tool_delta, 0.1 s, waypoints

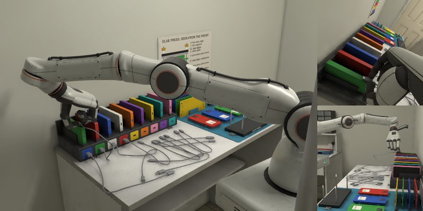R -299 446 1024, -8 98 16, 76 -4 65, 0, tips 24 51 152, 26 83 158, 9 62 100, -14 58 89, -31 56 81. Base. Camera 572, -1 34 94, 100 2 0

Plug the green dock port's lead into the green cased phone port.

R499500506500499500508t499492506i500500500m500500499r500500499l501500499 B501499500
